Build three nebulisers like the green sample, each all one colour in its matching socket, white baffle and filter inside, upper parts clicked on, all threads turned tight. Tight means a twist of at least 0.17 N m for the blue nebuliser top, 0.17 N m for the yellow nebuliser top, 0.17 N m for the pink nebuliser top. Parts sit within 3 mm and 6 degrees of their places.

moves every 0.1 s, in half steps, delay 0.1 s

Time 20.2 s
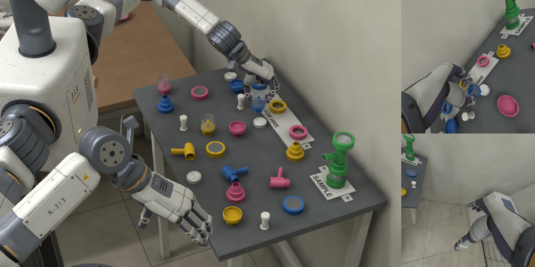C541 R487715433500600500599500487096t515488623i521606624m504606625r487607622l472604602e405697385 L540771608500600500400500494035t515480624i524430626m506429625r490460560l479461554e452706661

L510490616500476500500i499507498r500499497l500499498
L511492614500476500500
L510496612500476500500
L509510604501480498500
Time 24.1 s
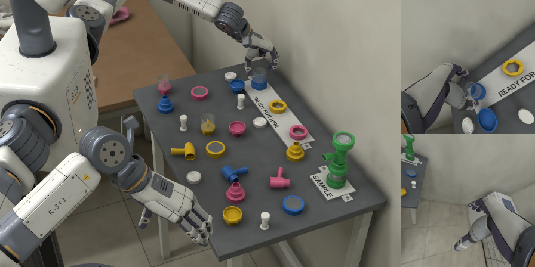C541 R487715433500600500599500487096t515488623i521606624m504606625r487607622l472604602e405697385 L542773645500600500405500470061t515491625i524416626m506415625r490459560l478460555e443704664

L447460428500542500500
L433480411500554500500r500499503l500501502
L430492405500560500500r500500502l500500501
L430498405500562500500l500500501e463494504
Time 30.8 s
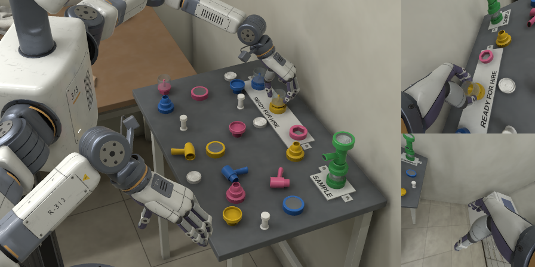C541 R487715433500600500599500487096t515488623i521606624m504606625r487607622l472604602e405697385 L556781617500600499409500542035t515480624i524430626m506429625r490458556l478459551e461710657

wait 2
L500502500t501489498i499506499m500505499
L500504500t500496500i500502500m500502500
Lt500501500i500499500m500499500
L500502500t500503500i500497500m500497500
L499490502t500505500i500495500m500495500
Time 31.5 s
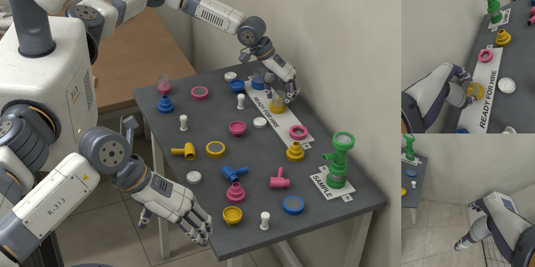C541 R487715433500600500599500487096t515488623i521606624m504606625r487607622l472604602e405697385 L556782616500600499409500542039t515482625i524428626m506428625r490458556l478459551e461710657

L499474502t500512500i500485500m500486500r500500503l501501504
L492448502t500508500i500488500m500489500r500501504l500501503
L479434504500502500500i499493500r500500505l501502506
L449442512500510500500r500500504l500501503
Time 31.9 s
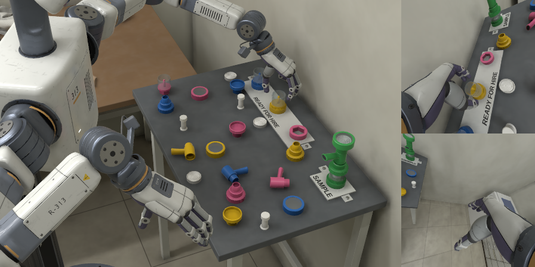C541 R488715433500600500599500487096t515488623i521606624m504606625r487607622l472604602e405697385 L555775617500600499409500542060t515491625i524416626m506416625r490458559l478460554e460709657

L416460521500520500500r500500504l500500503
L394478529500528500500r500500502l500500502
L385490531500534500500t500499500r500500502
L386498529500536500500l501500501
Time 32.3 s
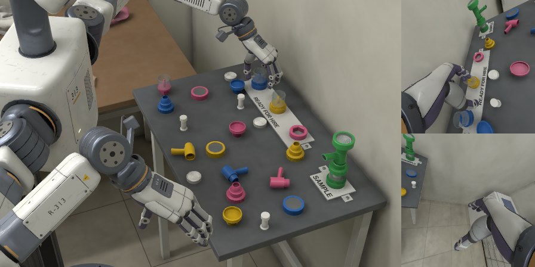C541 R487715433500600500599500487096t515488623i521606624m504606625r487607622l472604602e405697385 L538768621500600500416500554061t515491625i523416626m506415625r490458564l478460558e446704663

L387500528499536502500r500501501l501500501
L387500528499536502500r500501501e409478510
L385500531499536502500e408484503
L385500531500538500500r500501501l500500501e409486498
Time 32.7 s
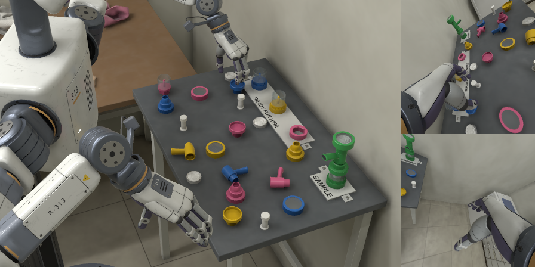C541 R487715433500600500599500487096t515488623i521606624m504606625r487607622l472604602e405697385 L513767628500600500434500575060t515491625i523416626m506415625r490459565l479461559e423698666

L385500531500538500500e412484493
L386500529499536502500e416486489
L386502529499536502500e421488485
L385502531499536502500e419490481
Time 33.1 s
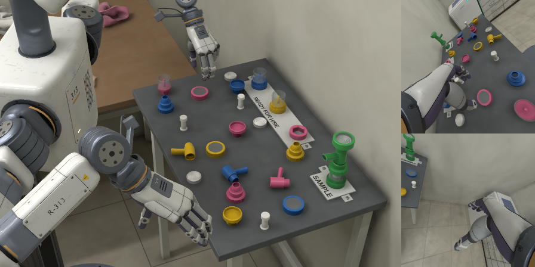C541 R487715433500600500599500487096t515488623i521606624m504606625r487607622l472604602e405697385 L490767634500600500454500589060t515491625i523416626m506415625r490460566l479461560e405695664

L388506530499534502500
L395520527499528502500
L413532524502520501500
L445538515502512501500
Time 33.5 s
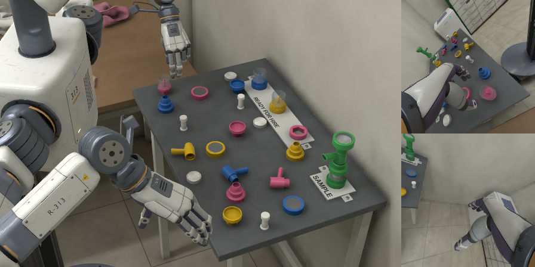C541 R487715433500600500599500487096t515488623i521606624m504606625r487607622l472604602e405697385 L470770639501600500472500596060t515491625i523416626m506415625r490460566l479461560e392693660

L474534508
L494522503
hold
L500502500
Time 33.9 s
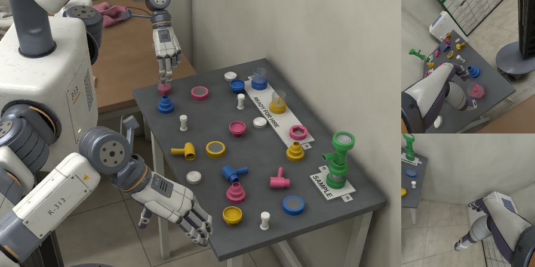C541 R488715433500600500599500487096t515488623i521606624m504606625r487607622l472604602e405697385 L467775640500600500474500597060t515491625i523416626m506415625r490460566l479461560e391693660

hold
hold
hold
L500514500t500495500i500503500m500505500
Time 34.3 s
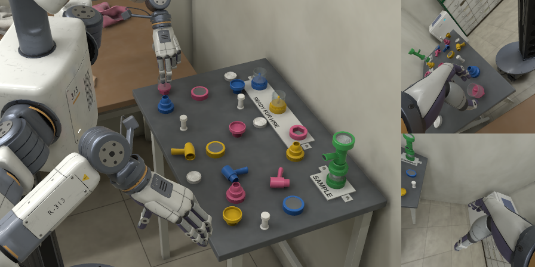C541 R487715433500600500599500487096t515488623i521606624m504606625r487607622l472604602e405697384 L467775640500600500474500597060t515491625i523416626m506415625r490460566l479461560e391693660

L500530500
L499540502i500503500m500505500
L500538500t500496500i500504500m500505500
L498524499t500496500i500505500m500505500
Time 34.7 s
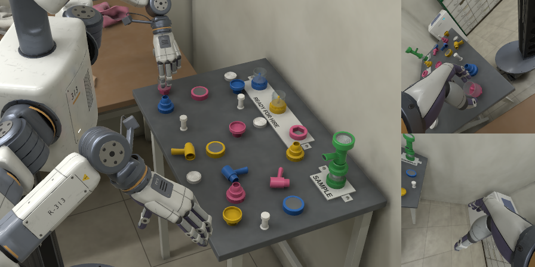C541 R487715433500600500599500487096t515488623i521606624m504606625r487607622l472604602e405697384 L467781640500600500474500597051t515486625i523419626m506421625r490460566l479461560e393694660

Li500505500m500505500
L500500500t500496500i500506500m500505500
Lt500496500i500507500m500505500
Lt500496500i500507500m500505500
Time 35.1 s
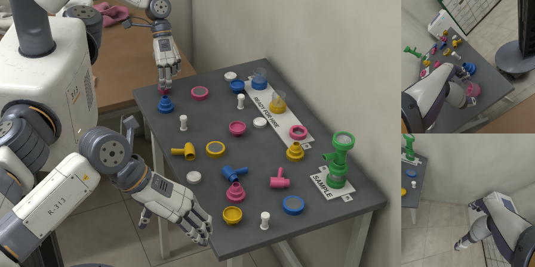C541 R487715433500600500599500487096t515488623i521606624m504606625r487607622l472604602e405697384 L467783640500600500474500597040t515482625i523426626m506427625r490460566l479461560e394694661

L500498500t499500500i500507500m500501500
L502486501t500499499i500502499m500501499
L506472497t500492499i500503499m500503499r500500499l500500499
L530458485500496500500t501486497i500505498m500506498r500500497l500500497
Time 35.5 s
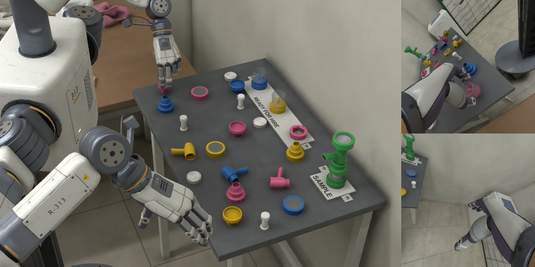C541 R487715433500600500599500487096t515488623i521606624m504606625r487607622l472604602e405697384 L467780640500600500474500597037t515482624i524430626m506429625r490460566l479461560e393694661

L557454468500490500500t501488498m500505499l501500497
L584462454499482502500m500506499r500500497
L601476447500474500500r500500497l501499498
L605488445498470499500t501489498i499506499m500506498l501500498
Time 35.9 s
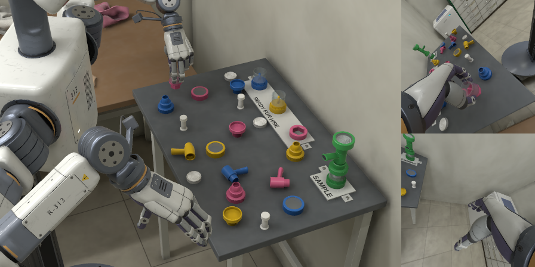C541 R487715433500600500599500487096t515488623i521606624m504606625r487607622l472604602e405697384 L479773633499600500466500594035t515480624i524431625m506429626r490460562l479461557e398694662

L608492444498466499500t501488498r500500497l500500498
L605494445500466500500t501486498i499507499m500507498r500500497l500500498
L606494443501466498500t501485497l500500498
L605494445501466498500r500499498l500499498
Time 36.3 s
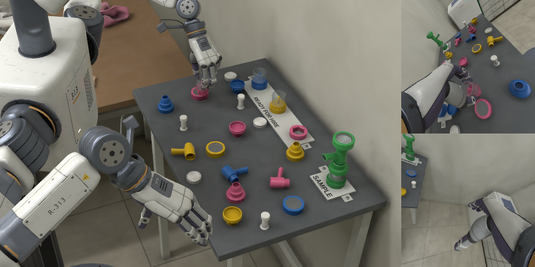C541 R487715433500600500599500487096t515488623i521606624m504606625r487607622l472604602e405697385 L503772621499600500444499583035t515480624i524431626m506429625r490460559l479460554e419696666

L608492444501466498500m500508497r500499498l500499498
L606492443500466500500
L606492443498464499500
L605494445499464497500t502485497r499499499l500499499
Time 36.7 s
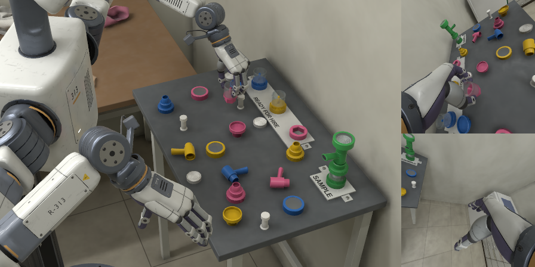C541 R487715433500600500599500487096t515488623i521606624m504606625r487607622l472604602e405697385 L524770610499600500426500567035t515480624i524431626m507429625r490459557l478459552e438702665

L607494446501466498500e599524476
L608492444501466498500e605518466
L607492446501464498500i498508498r500498499
L607496446500464500500
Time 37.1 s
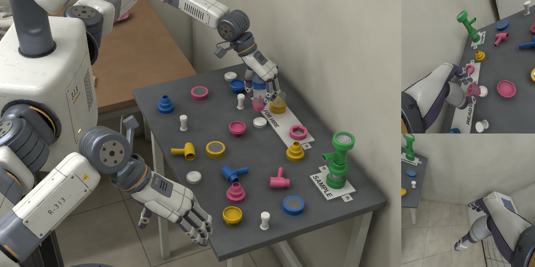C541 R487715433500600500599500487096t515488623i521606624m504606625r487607622l472604602e405697384 L545769599500600499412500548035t516480624i524431626m507429625r490458556l478458551e458706658

L604500447500468500500
L598512450502474501500
L585526456503482499500
L554534473
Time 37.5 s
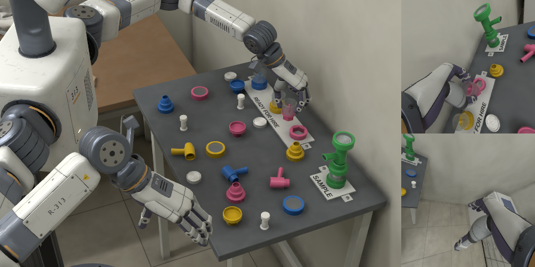C541 R487715433500600500599500487096t515488623i521606624m504606625r487607622l472604602e405697385 L564771588499600499405500532035t516480624i524431626m507430625r490457555l478458551e477710647

L527534490501496498500
L506522501
hold
hold
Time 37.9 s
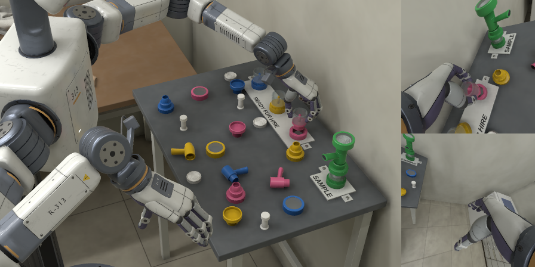C541 R487715433500600500599500487096t515488623i521606624m504606625r487607622l472604602e405697384 L568775587500600500405500530035t516480624i524431626m507430625r490457555l478458551e480712644

hold
hold
hold
hold
L500500500
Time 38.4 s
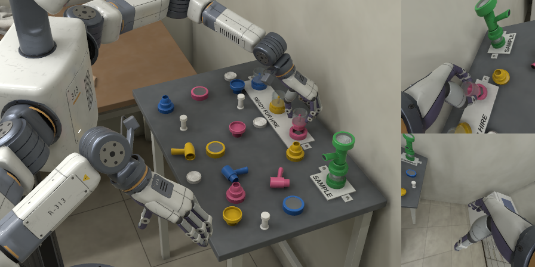C541 R487715433500600500599500487096t515488623i521606624m504606625r487607622l472604602e405697384 L568775587500600500405500530035t516480624i524431626m507430625r490457555l478458551e480713644

L501502498
L502502497t500485497i499507498
L501502494
L500504496
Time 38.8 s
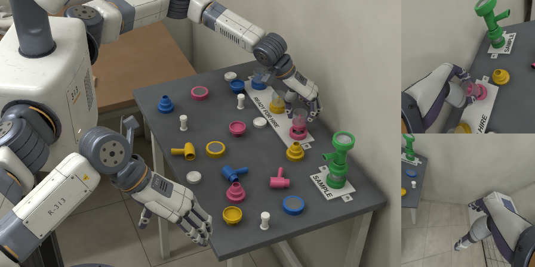C541 R487715433500600500599500487096t515488623i521606624m504606625r487607622l472604602e405697384 L568776587500600500405500530035t516480624i524431625m507430625r490457555l478458551e480713644

L501508498
L500510500
L500512500
L500512500
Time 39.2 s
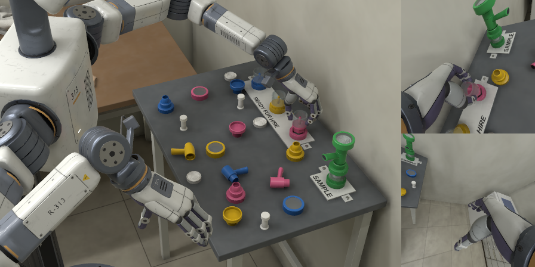C541 R487715433500600500599500487096t515488623i521606624m504606625r487607622l472604602e405697384 L568778586500600500405500530035t516480624i524431625m507429625r490457555l478458551e480714643

L502512501500502500500
L500510500
L500512500
L500512500
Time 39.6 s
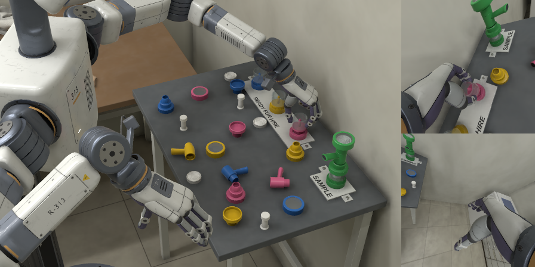C541 R487715433500600500599500487096t515488623i521606624m504606625r487607622l472604602e405697384 L568780586500600500405500531035t516480624i524431625m507429625r490457555l478458551e480714643

L500512500
L500510500
hold
hold
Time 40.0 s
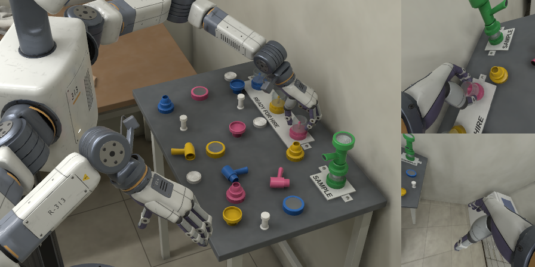C541 R487715433500600500599500487096t515488623i521606624m504606625r487607622l472604602e405697384 L568782586500600500405500531035t516480624i524431625m507429625r490457555l478458551e480715642

hold
L500502500t500493499i500504499m500504499
Lt500501500i500501500m500501500
L500504500t500502500i500498500m500498500
L500502500t500504500i500495500m500496500
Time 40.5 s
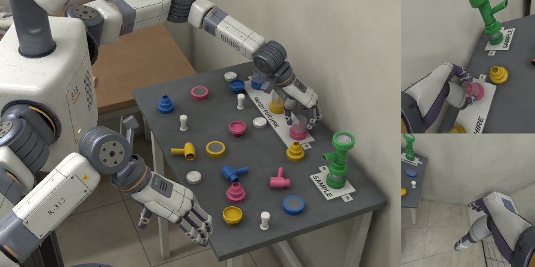C541 R487715433500600500599500487096t515488623i521606624m504606625r487607622l472604602e405697384 L568782586500600500405500531038t516482624i524430625m507429625r490457555l478458551e481715642

L500490500t500507500i500489500m500491500r500501502l500501501
L499472502m500492500r500504503l501503503e500482504
L495450504500498500500t499502500r500501505l500501504
L486438513r500501504l500501503
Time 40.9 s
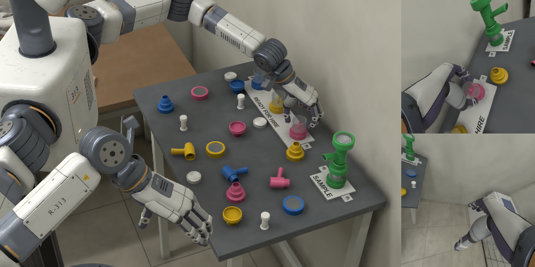C541 R487715433500600500599500487096t515488623i521606624m504606625r487607622l472604602e405697384 L568779586500600500405500531053t516488624i524420625m507420625r490460558l478460553e480714643

L464444530500492500500r500500507l500499504
L440460553500488500500r500501505l501501504
L419482569499482502500r500500504l501501504
L413496572499482502500
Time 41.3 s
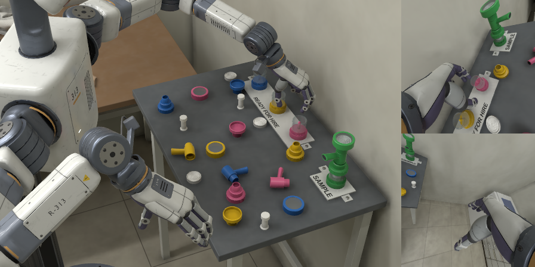C541 R488715433500600500599500487096t515488623i521606624m504606625r487607622l472604602e405697385 L560769593500600500403500525052t515487624i524419625m507419625r490460565l478461558e474709649

L413504572500480500500
L415504571500480500500
L415508571500480500500
L415512571499482502500
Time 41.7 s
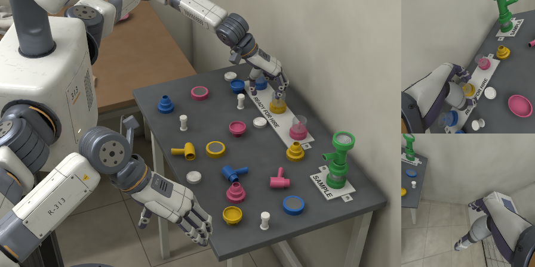C541 R487715433500600500599500487096t515488623i521606624m504606625r487607622l472604602e405697385 L541769609501600500400501510052t515487624i524419625m507419625r490460566l479461559e451705662

L421526565501484503500
L434536555500486500500
L461540533500492500500
L483534513
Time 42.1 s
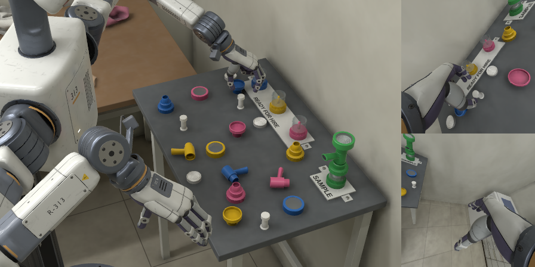C541 R487715433500600500599500487096t515488623i521606624m504606625r487607622l472604602e405697384 L527776620501600500400501501052t515487624i524419625m507419625r490460566l479461559e437702665

L498520503
hold
L500502500
hold
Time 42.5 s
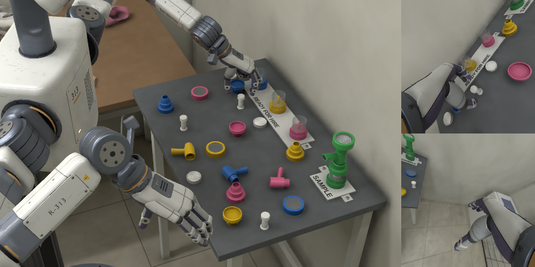C541 R488715433500600500599500487096t515488623i521606624m504606625r487607622l472604602e405697384 L527778621500600500400500501052t515487624i524419625m507419625r490460566l479461559e437702665

hold
hold
L501508498t500495500i500505500m500505500
L499518497
L499524497t500495500i500505500m500505500
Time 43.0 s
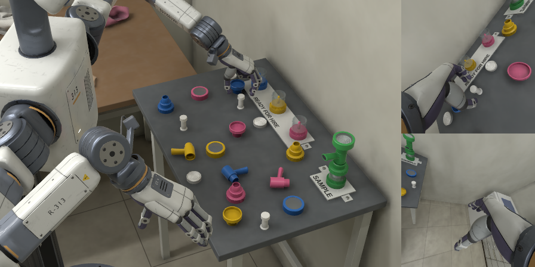C541 R487715433500600500599500487096t515488623i521606624m504606625r487607622l472604602e405697384 L527779621500600500400500501051t515486624i524420625m507420625r490460566l479461559e437702665

L498522499t500496500i500505500m500505500
L500514500t500496500i500505500m500505500
Lt500496500i500505500m500505500
Lt500496500i500505500m500505500
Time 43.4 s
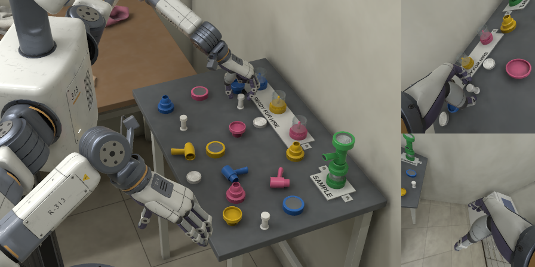C541 R487715433500600500599500487096t515488623i521606624m504606625r487607622l472604602e405697385 L527783620500600500400500501038t515480624i524427625m507427625r490460566l479461559e439703665

Lt500496500i500505500m500505500
Lt500496500i500505500m500505500
Lt500496500i500505500m500505500
Lt500495500i500505500m500505500
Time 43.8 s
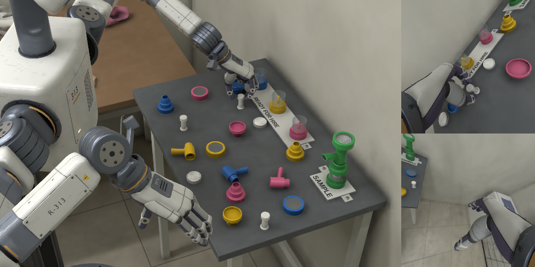C541 R487715433500600500599500487096t515488623i521606624m504606625r487607622l472604602e405697384 L527783620500600500400500501026t515475624i524434625m507434625r490460566l479461559e439703665

L500498500t500495500i500505500m500505500
L500488500t500495500i500505500m500505500
L502474501t500498500i500506500m500502500
L510454515i500502500
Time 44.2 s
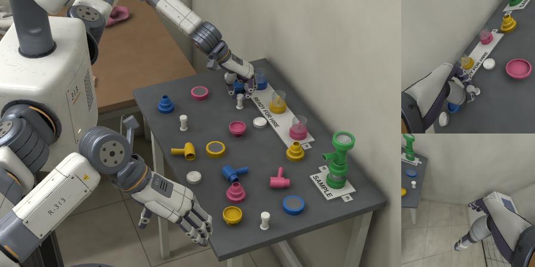C541 R487715433500600500599500487096t515488623i521606624m504606625r487607622l472604602e405697384 L527782620500600500400500501017t515471625i524439626m507439626r490460566l479461559e439703665

L520438534t500493498i499502499m499502499
L533432556t501488497i499503498m499504498r500500497l500500498
L541436569t501489497l501500497
L547444580i499505498m500505498r500500497
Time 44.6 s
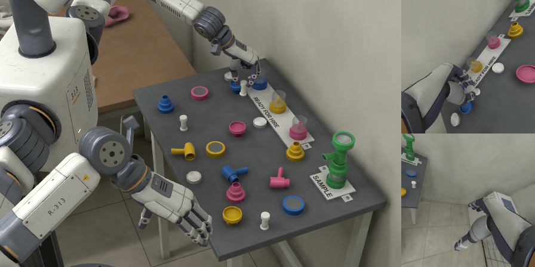C541 R487715433500600500599500487096t515488623i521606624m504606625r487607622l472604602e405697384 L530771626500600500400500501015t515470624i524440626m506439625r490460565l479461559e435701665

L549454583r500500497l501499497
L547472575i499506498r500500497
L538492563t501489497m500506498r500500497l500500498
L524510539t501488497i499507498r500500497l500500498
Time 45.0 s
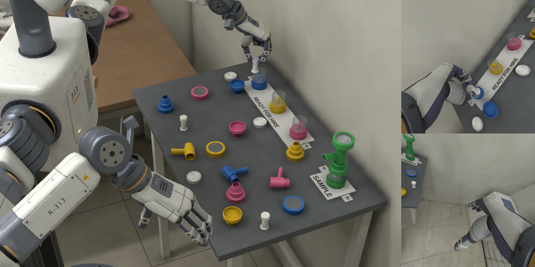C541 R487715433500600500599500487096t515488623i521606624m504606625r487607622l472604602e405697384 L540762642500600499400500501015t515470624i524440625m506440625r490460561l479460555e437701665

L511520520t501487496l500500498
L502516504r500499497l500499498
L500508500
Lt501488497i498507498m500507497l500499499
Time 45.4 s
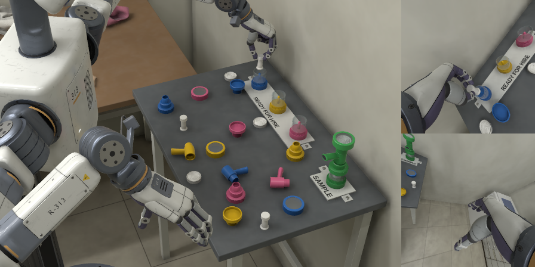C541 R487715433500600500599500487096t515488623i521606624m504606625r487607622l472604602e405697384 L543765647500600499400500501014t515469624i524440625m506440625r490459558l479460552e439702665

hold
Lr499499499l500499499
hold
hold
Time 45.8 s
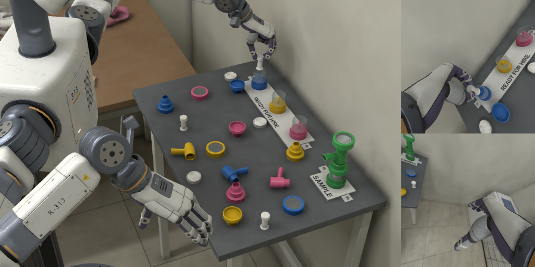C541 R487715433500600500599500487096t515488623i521606624m504606625r487607622l472604602e405697384 L543765647500600500400500501014t515470624i524441625m507440625r490459557l478459551e439702665

hold
L500502500501500498500
L503502499499500497500
L503502499500500496500
L502504501
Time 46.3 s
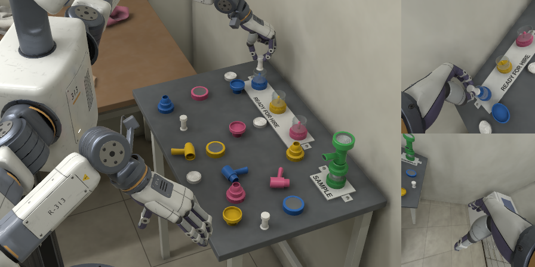C541 R487715433500600500599500487096t515488623i521606624m504606625r487607622l472604602e405697384 L543765647502600500400502501014t515470624i524441625m507440625r490458556l478458551e439702665

L500508500
L500512500498500499500
L500512500
L500512500
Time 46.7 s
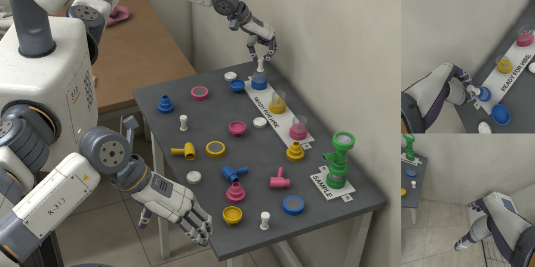C541 R487715433500600500599500487096t515488623i521606624m504606625r487607622l472604602e405697384 L543767647503600499400503501014t515470624i524441625m507440625r490458556l478458551e439702665

L500512500
L500512500
L500512500
L500512500
